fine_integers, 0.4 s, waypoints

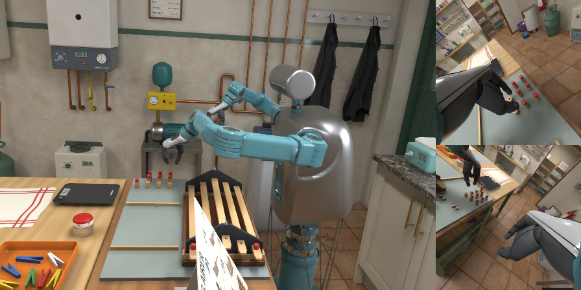R 414 -268 1048, -2 17 -99, 99 14 0, 14, tips 15 27 125, 15 67 126, 7 43 74. L 588 19 981, 0 -17 -99, -100 -7 1, 11, tips 15 -28 125, 15 -66 126, 7 -43 74. Base. Camera 448 1413 1516, -3 -95 -31, -100 1 6
41433,-26843,104845,-19700,-22748,-1744,1362,1504,2660,12478,1533,6725,12586,672,4318,7376,58827,1865,98095,22031,-20534,1753,1122,1537,-2822,12487,1501,-6565,12562,666,-4324,7408,0,0,0

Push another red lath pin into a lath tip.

41422,-26801,104855,-19693,-22746,-1751,1353,1493,2665,12479,1525,6703,12585,669,4324,7393,59580,909,95861,22057,-20533,1864,1136,1551,-2789,12489,1527,-6575,12566,662,-4321,7416,-28,16,0
